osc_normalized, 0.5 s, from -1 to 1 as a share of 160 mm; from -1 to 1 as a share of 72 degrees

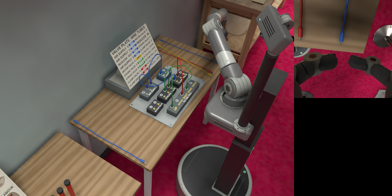R 409 -587 988, -13 0 -99, 10 -99 -1, 16, tips 0 -21 158, 30 125 157, 0 19 160, -30 125 157. Base. Camera -164 1181 2344, 39 -55 -74, -81 -58 0

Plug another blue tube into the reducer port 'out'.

[0.001, -0.001, -0.188, -0.005, 0.007, -0.031, 0.78, 0.000, 0.000, 0.000, 0.000, 0.000, 0.000, 0.000, 0.000, 0.000, 0.000, 0.000, 0.000, 0.000, 0.000, 0.000]
